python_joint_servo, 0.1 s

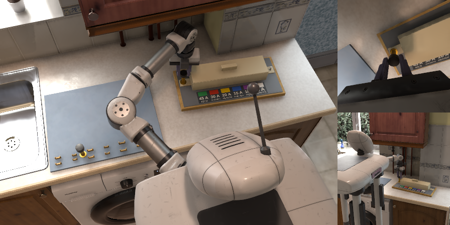R joints -36 103 82 93 77 97 -41, 758 -105 96, -1 1 -100, -30 -95 -1, 28. Torso joints 615. Base. Camera -58 200 1252, 49 -14 -86, -30 -95 -1
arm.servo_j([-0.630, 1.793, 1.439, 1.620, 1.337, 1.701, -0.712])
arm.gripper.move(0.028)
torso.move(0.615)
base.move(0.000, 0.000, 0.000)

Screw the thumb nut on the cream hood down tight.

arm.servo_j([-0.637, 1.764, 1.410, 1.634, 1.369, 1.718, -0.232])
arm.gripper.move(0.000)
